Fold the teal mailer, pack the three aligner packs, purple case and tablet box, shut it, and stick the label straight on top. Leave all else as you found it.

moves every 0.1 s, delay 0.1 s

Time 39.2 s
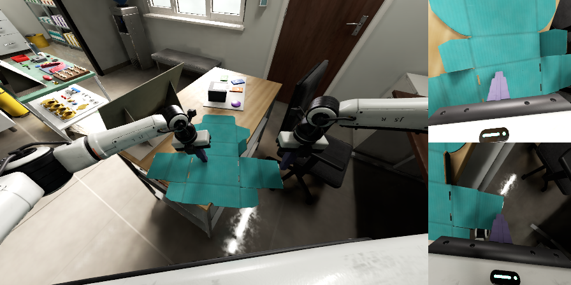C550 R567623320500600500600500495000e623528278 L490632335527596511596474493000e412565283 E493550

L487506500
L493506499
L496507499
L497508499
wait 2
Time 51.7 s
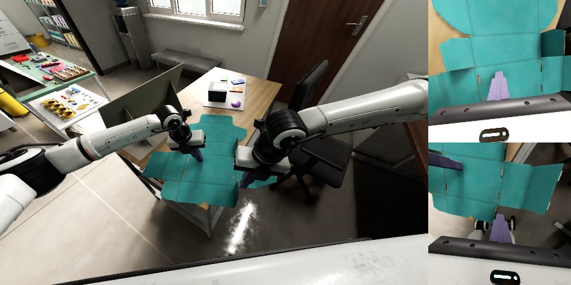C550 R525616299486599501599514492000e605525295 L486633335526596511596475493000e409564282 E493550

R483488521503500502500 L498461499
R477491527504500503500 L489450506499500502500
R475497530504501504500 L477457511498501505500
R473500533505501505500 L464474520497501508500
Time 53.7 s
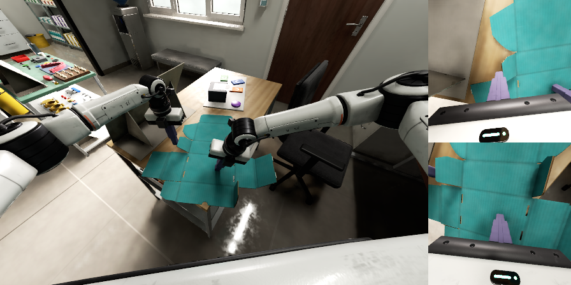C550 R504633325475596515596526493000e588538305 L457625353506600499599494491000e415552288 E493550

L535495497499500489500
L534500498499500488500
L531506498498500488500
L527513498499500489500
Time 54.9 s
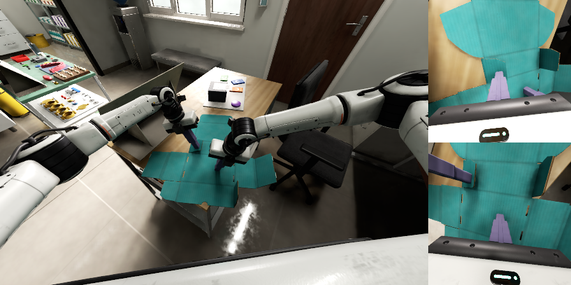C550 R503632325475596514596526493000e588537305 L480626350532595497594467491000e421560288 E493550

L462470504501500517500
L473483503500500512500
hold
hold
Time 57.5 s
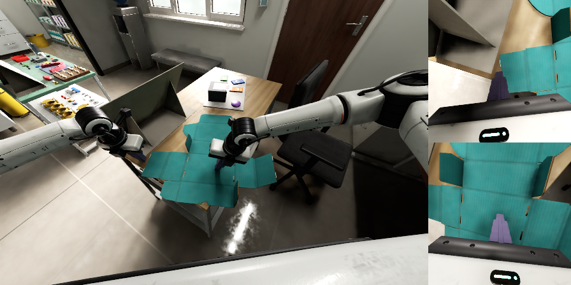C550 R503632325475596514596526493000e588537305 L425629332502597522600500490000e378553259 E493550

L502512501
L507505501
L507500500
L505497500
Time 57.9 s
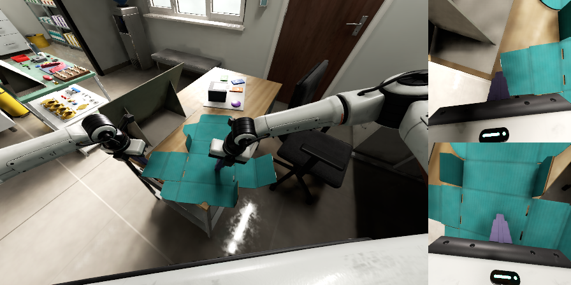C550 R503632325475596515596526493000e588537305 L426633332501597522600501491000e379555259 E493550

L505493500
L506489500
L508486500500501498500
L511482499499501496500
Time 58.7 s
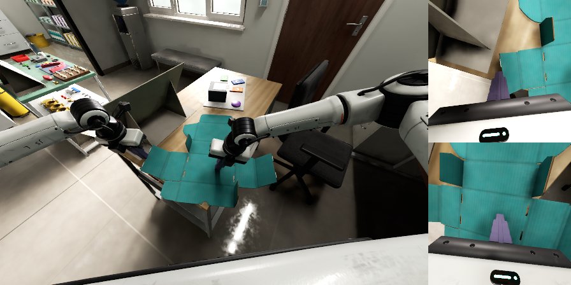C550 R504632325475596515596526493000e588537305 L430621332506597522599496490000e378552259 E493550

R500508500 L544497496499503491500
L537502498499501493500
L528503498500501495500
L519504499
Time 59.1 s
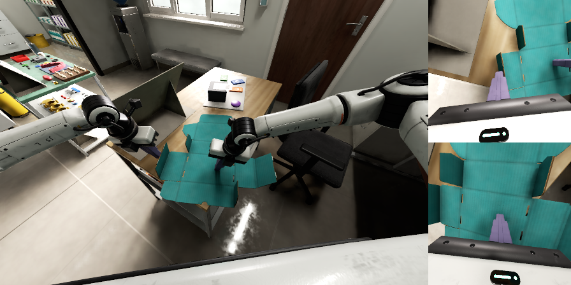C550 R503632325475596515596526493000e588537305 L448618330518596520598485487000e381553263 E493550

L500502500
L476497503
L461495501500499503500
L458496497500498507500
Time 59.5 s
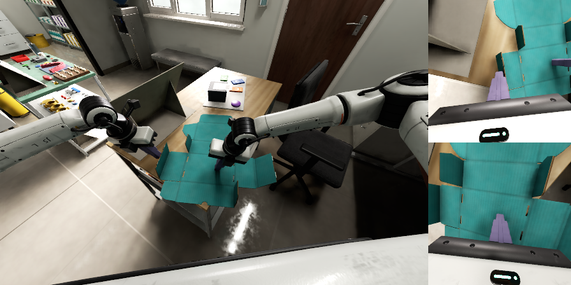C550 R503632325475596514596526493000e588537305 L443617330518596521598484487000e381553262 E493550

L471496483497498509500
L490494465493499507500
L507497456490500506500
L516504457489499506500
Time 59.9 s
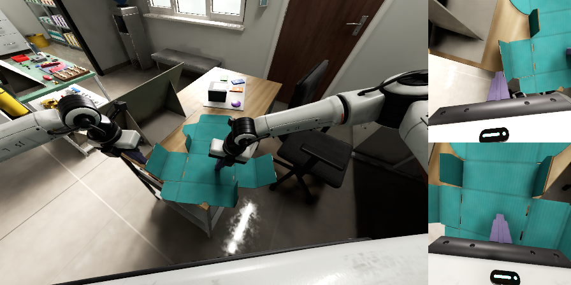C550 R503632325475596514596526493000e588537305 L434615319507599515599494489000e376550257 E493550

L525514467489499505500
L531524479490500504500
L525522490493500503500
L511511497
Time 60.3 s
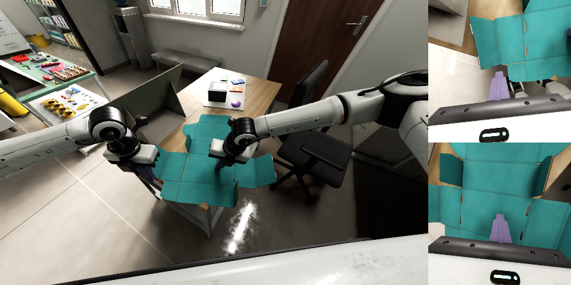C550 R503632325475596514596526493000e588537305 L446622307500600501600500490000e381553263 E493550

hold
hold
hold
L501515500
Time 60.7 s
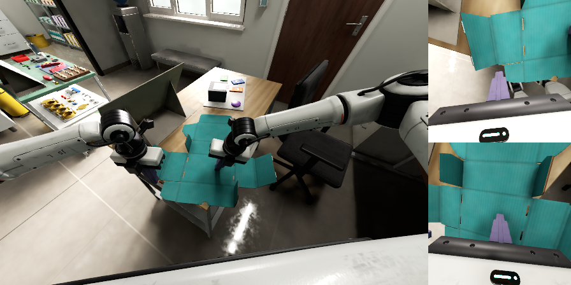C550 R503632325475596514596526493000e588537305 L447623306500600500600500491000e384554266 E493550

L501527499
L501526499
L501518500
L505509500
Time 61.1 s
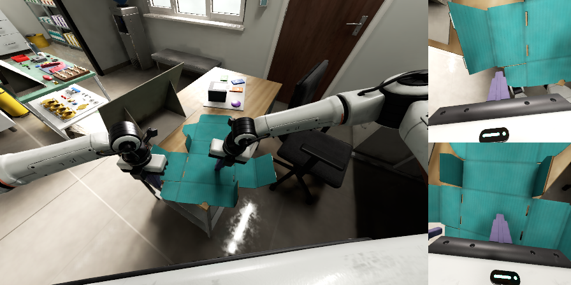C550 R503632325475596514596526493000e588537305 L447632306500600500600500491000e385558265 E493550

L509503500
L507498500
L504495500
L505491500
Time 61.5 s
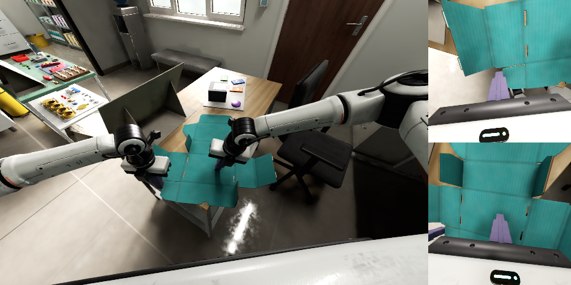C550 R504632325475596514596526493000e588537305 L449633305499600500600501491000e386559266 E493550

L506488500500500497500
L508485500500500495500
L511483500499500493500
L517482499499500492500
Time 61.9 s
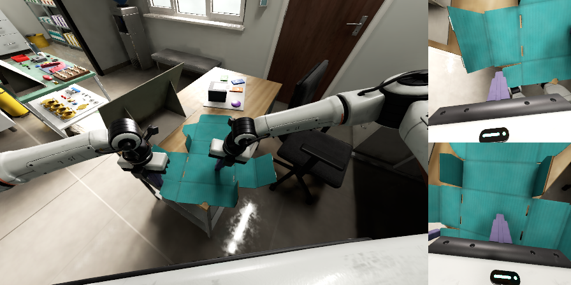C550 R503632325475596514596526493000e588537305 L450628305502600500600498491000e385557266 E493550

L524483499499500490500
L532488498499500488500
L537495497499501488500
L534501497499500489500
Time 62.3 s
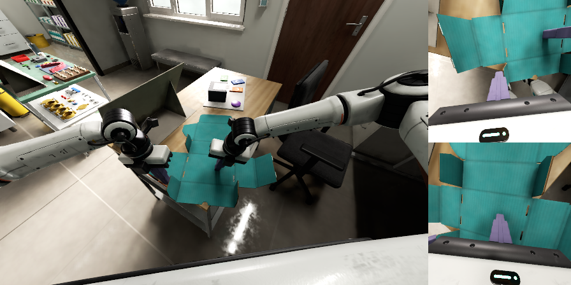C550 R503632325475596515596526493000e588537305 L460621304516599498598484491000e385556266 E493550

L531505498499500488500
L527512499499500488500e502510497
L524517499499500490500
L518520499499500493500
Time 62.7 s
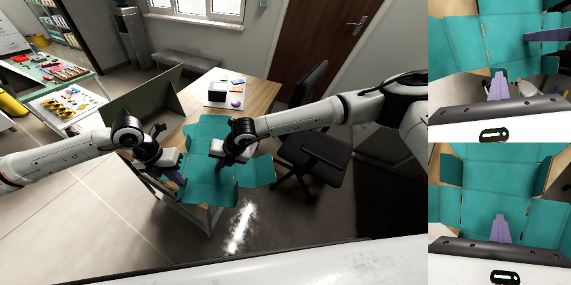C550 R503632325475596515596526493000e588537305 L472623303530595497595469491000e387561267 E493550

L512520499500500496500
L506515500
L501505500
L493486502500500505500
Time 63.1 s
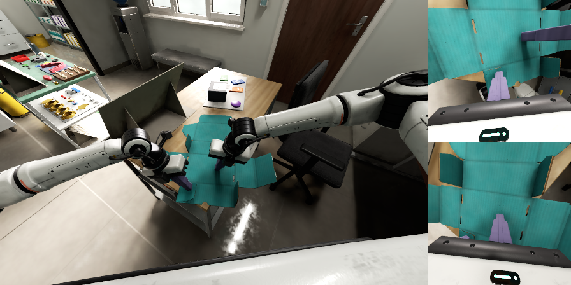C550 R503632325475596514596526493000e588537305 L478631303537593497592463491000e389566266 E493550

L483468503500500510500
L470463504501500515500
L461469504501500518500
L472482503501500512500
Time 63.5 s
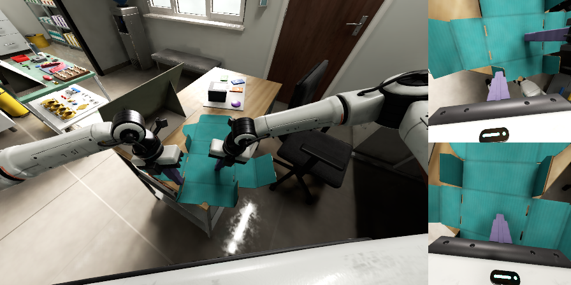C550 R503632325475596515596526493000e588537305 L468619304521598498597479491000e388558269 E493550

hold
hold
hold
hold
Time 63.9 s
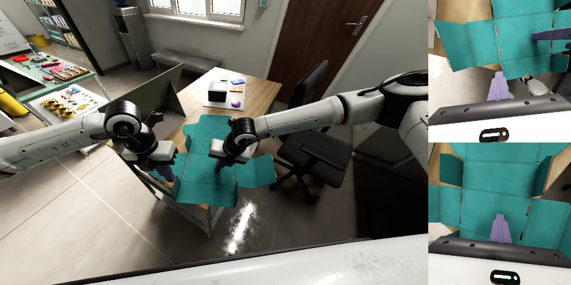C550 R503632325475596514596526493000e588537305 L464616304514599499599486491000e388554270 E493550

hold
hold
R500503500499500495540 L501499502497484500540
R499499500499501491540 L503497504494467500540
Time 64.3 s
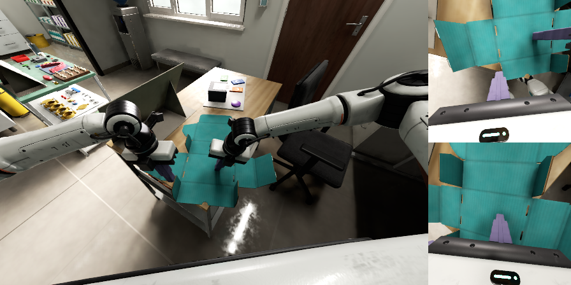C550 R503632325476596514596526493000e588537305 L464616304514599499599486494000e388554270 E493550

R498494500499501489540 L504496504493461499540
R497490499499500490540e475486506 L505495503493462499540
R498489499499500490540 L505496503493462499540e501501501
R499492500499500490540 L504496504493461499540
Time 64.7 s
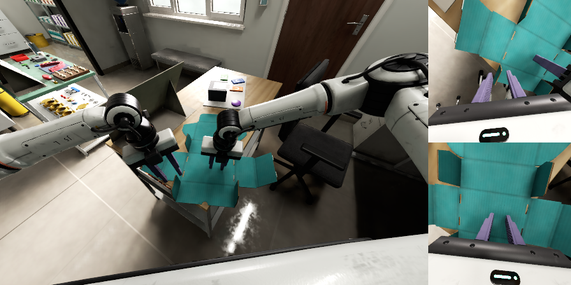C550 R503629324489599513599512492034e578532308 L465613305516599497589487544041e389555271 E493550

R499498500500500492540 L504496504493461499540
R499507499500500495539 L504498502493462499540
R500508501 L504499502493462499527
R500507500 L504502501494463500500
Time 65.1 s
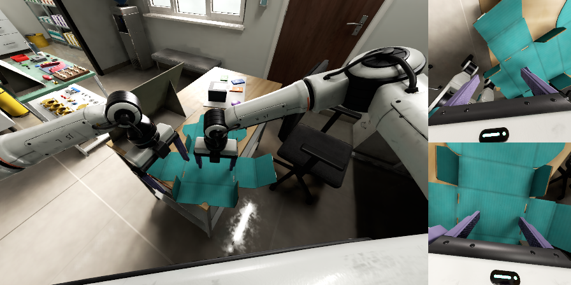C550 R502629324501599512600500491112e570531309 L467612307519598497543495590128e390556271 E493550

R500505500 L503509496496473500500
R499504500 L501516491497485499500
R499505500 L500521494499493499500
R500507500 L500522500500498500500
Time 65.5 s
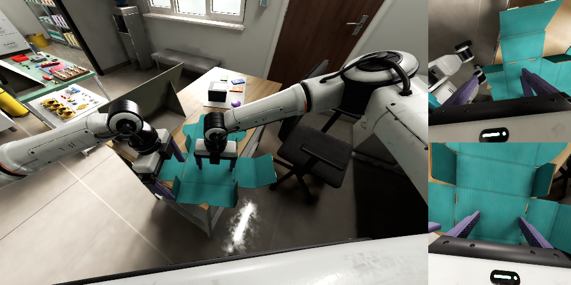C550 R502632324501599512600500492112e569532309 L468617305521598498509500600128e389558270 E493550

R501508500 L500521501
R501509500 L500520501
R501512500 L500516502
R501514500 L500511504
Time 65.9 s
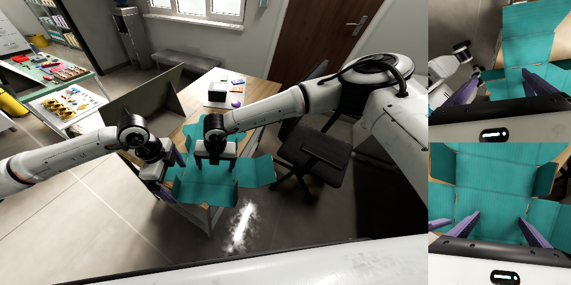C550 R502633325501599512600500492112e568533310 L468626305521598498509500600128e390563269 E493550

R501516500 L500508509500499500500
R501517500 L500505514500498500500
L500501512
R501518500 L499496511501499500500
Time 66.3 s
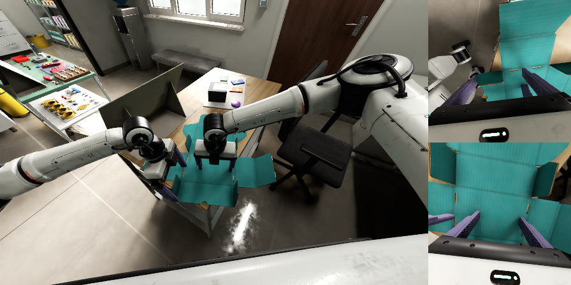C550 R502633325501599512600500491112e568533310 L468629308521598498508501600128e391564270 E493550

L500491511501498499500
L500487513501497499500
L500484516502496500500
L500482520502496500500
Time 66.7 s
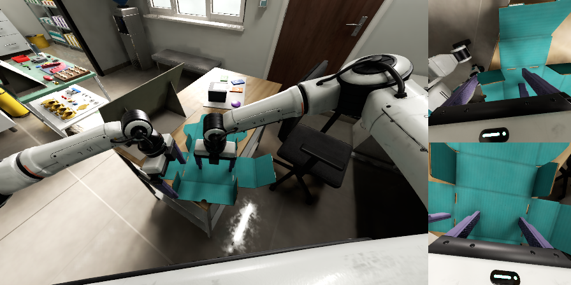C550 R502633326501599513600500490112e568533310 L468625310521598497505502600128e392563271 E493550

L499481525502495499500
L500482530502495499500
L501487534
L502493536
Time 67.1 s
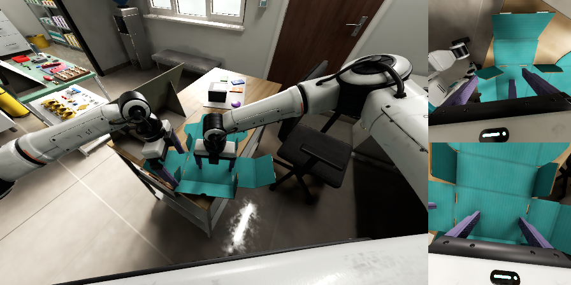C550 R502633326501599513599500490112e568534310 L468617317521598497500503600128e394559275 E493550

L503499535504502500500
L505505533504505500500
L505509530504506500500
L504510527504506501500
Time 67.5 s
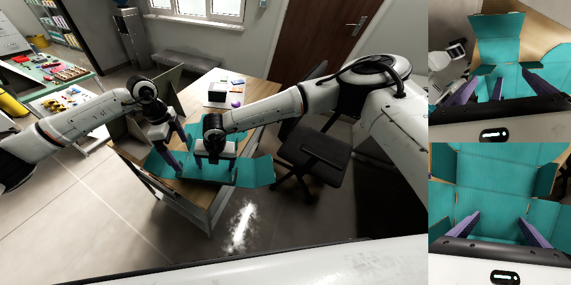C550 R502633326501599513599500490112e568534310 L470614329522598496503504600128e401556281 E493550

L502501527503504501500
L501490530
L501495536
L501508535
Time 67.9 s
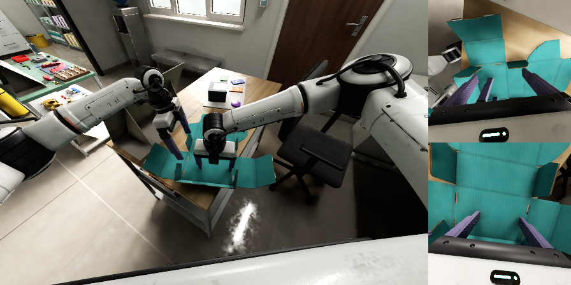C550 R502632326501599513599500490112e568533310 L471612342521598496509502600128e409554286 E493550

L500510523
L500505509
L500502503
hold
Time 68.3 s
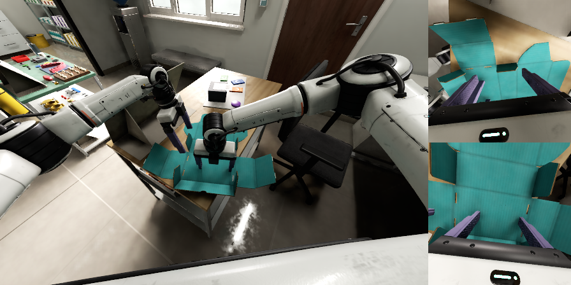C550 R502633326501599513599500490112e568533310 L471614349521598497509501600128e416553289 E493550

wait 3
L500502502
L500502503
hold
hold
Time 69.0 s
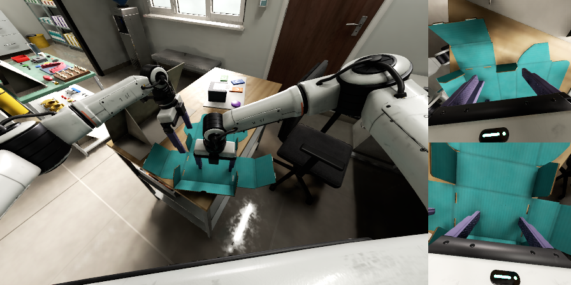C550 R502633326501599513599500490112e568533310 L471615350521598498509501600128e416553289 E493550

hold
R502519498 L501514502500501500500
L501527503500502500500
R502520498 L501533504500502500500
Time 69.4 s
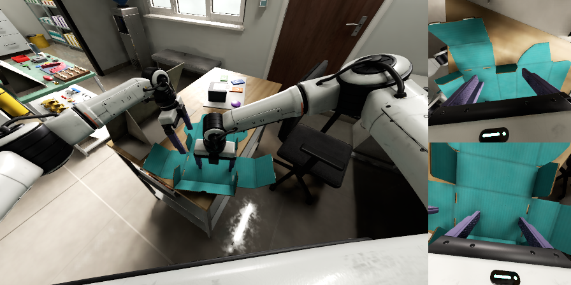C550 R502633326501599513599500490112e568533310 L472618350521598497510501600128e417553289 E493550

R502521498 L501529503500502500500
L499520496500502500500
L497510490500502500500
L497503492500502500500
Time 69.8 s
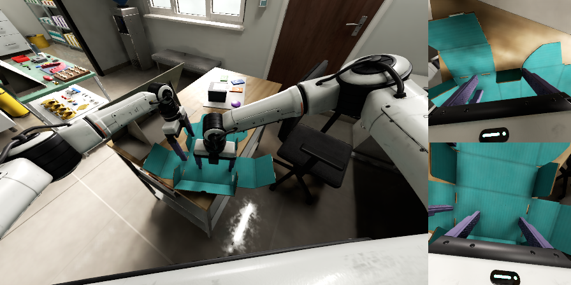C550 R501633326501599513599500490112e568533310 L472628350520598497513500599128e418558288 E493550

R502521498 L498499493498502500500
L498494492495502500500
L498489490492503501500
L498484487490503502500
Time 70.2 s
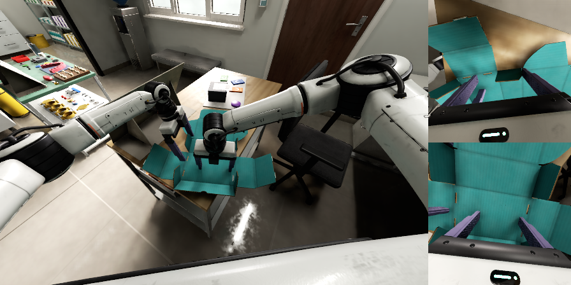C550 R501633325501599512600500491112e568533310 L471625347521598497515500599128e415558287 E493550

L497481484489504502500
L495482478489505502500
L494484474490505502500
L494489470
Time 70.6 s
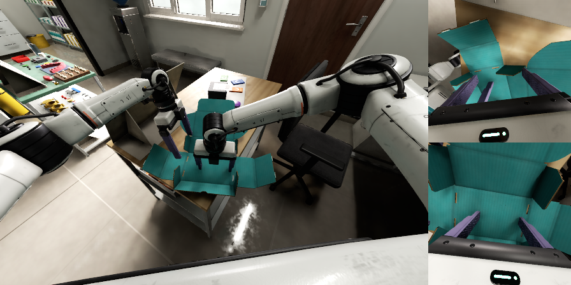C550 R501633325501599512600500491112e568533310 L469615342518597486521510597128e417553289 E493550

L495495468494500501500
L496501468494498501500
L498506470494495501500
L499510472494494501500
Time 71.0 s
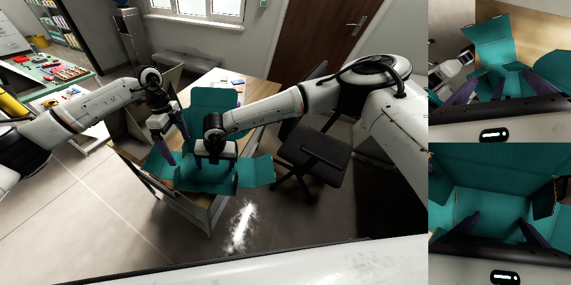C550 R501633326501599512600500491112e568534310 L468611332518597484520512597128e408553286 E493550

L499513477496494501500
L498517484502496500500
L497519491508498499500
L497514499506499499500
